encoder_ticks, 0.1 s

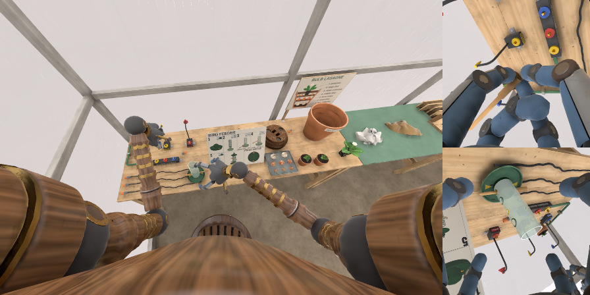R joints 84 26 -134 118 30 -59 -17, 437 102 203, 22 62 -75, 25 71 66, 151, tips 0 -85 179, 85 0 179, 0 85 179, -85 0 179. L joints 50 5 -33 123 2 -103 18, 597 409 324, 38 12 -92, -76 -52 -39, 0, tips 0 22 179, 14 -1 182, 0 26 114, -12 1 181. Torso joints 631. Base. Camera 102 4 1061, 52 2 -85, 3 -100 0
3001,2347,526,3388,2385,1381,1858,151,0,-85,179,85,0,179,0,85,179,-85,0,179,2615,2104,1671,3450,2073,871,2252,0,0,22,179,14,-1,182,0,26,114,-12,1,181,631,0,0,2048

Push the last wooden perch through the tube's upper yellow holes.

3001,2347,525,3388,2384,1381,1859,150,0,-85,179,85,1,179,0,85,179,-85,1,179,2625,2076,1677,3464,2074,887,2204,0,0,22,179,2,-2,176,0,26,114,2,1,173,631,0,0,2048
